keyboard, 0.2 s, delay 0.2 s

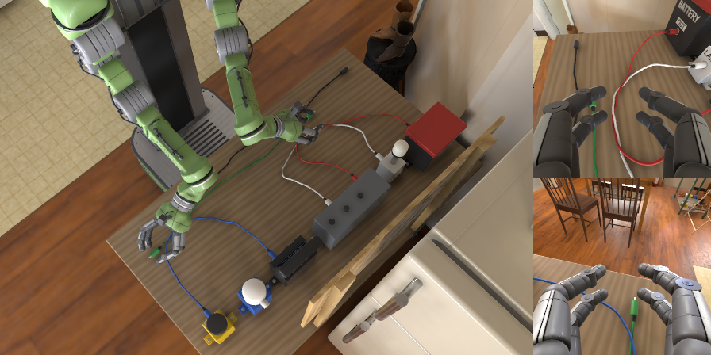R -321 1364 347, -51 52 -68, -82 -8 56, 40, tips 18 -28 147, 18 28 146, -18 28 146, -18 -28 146. L 113 1378 741, 68 62 39, 52 -4 -85, 40, tips 19 28 147, 18 -28 147, -18 -28 146, -18 28 147. Base. Camera 1469, -1 92 38, 100 2 0

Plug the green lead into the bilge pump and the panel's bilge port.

R> a1 f11 w12 e4 l2 L> a5 f6 w16 i1 q4
